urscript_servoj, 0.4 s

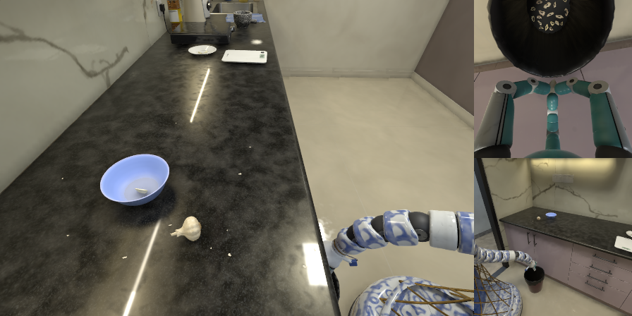R joints -2 -2 -21 16 -31 -15 -84, 484 193 388, 30 30 -90, -14 95 27, 8, tips 0 -13 132, 11 5 132, -10 5 132. Torso joints 512. Camera 382 658 1272, 55 -50 -66, -67 -74 0
servoj([-0.0387, -0.0321, -0.3642, 0.2853, -0.5456, -0.2586, -1.4704])
rq_move(240)
set_thumb([0.000, -0.013, 0.132])
set_index([0.011, 0.005, 0.132])
set_middle([-0.010, 0.005, 0.132])
set_torso([0.512])

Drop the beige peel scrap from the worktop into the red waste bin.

servoj([0.0059, -0.0073, -0.3267, 0.2230, -0.5371, -0.2101, -1.3894])
rq_move(255)
set_thumb([0.000, -0.011, 0.131])
set_index([0.008, 0.002, 0.130])
set_middle([-0.008, 0.004, 0.130])
